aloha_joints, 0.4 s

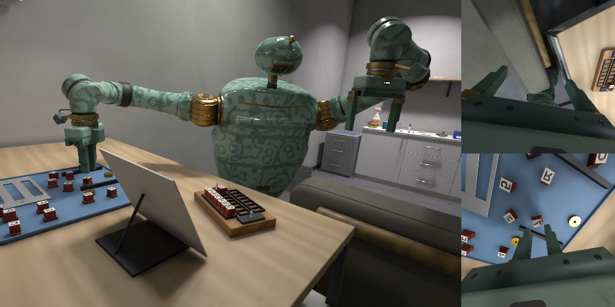R joints 92 114 -71 109 -119 112 63, 319 -581 59, 0 1 -100, -98 22 1, 25. L joints 143 32 -97 94 164 -123 105, 512 142 231, 0 0 -100, 0 -100 0, 110. Torso joints 163. Base. Camera 1079 -331 301, -95 20 -24, 19 98 6
[2.492, 0.552, -1.701, 1.632, 2.855, -2.155, 1.840, 1.00, 1.603, 1.986, -1.247, 1.910, -2.074, 1.960, 1.094, 0.22, 0.163, 0.000, 0.000, 0.000]

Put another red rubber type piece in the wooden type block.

[2.492, 0.552, -1.702, 1.631, 2.855, -2.155, 1.840, 1.00, 1.598, 1.987, -1.263, 1.892, -2.077, 1.941, 1.105, 0.22, 0.163, 0.000, 0.000, 0.000]
